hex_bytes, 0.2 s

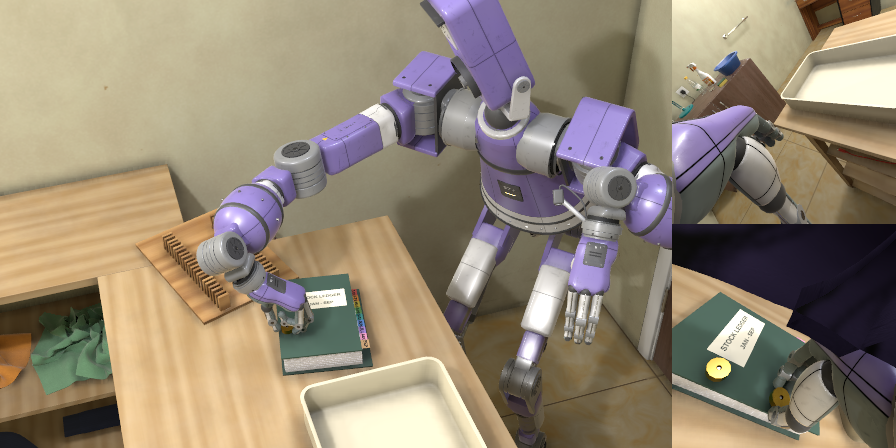R -138 1314 1347, 0 100 0, 100 0 -2, 21, tips 15 26 124, 23 61 125, 6 61 125, -10 40 66. L 372 1173 1218, 0 100 0, 33 0 94, 96, tips 15 12 123, 21 -106 124, 4 -106 125, -13 -107 122. Base. Camera 1378, -2 62 78, 100 4 0

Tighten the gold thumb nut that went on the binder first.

800800800800800800CEF8008008008007DE80180082B804800800800800800800800800800000800800800800800800800800800800800800800800800
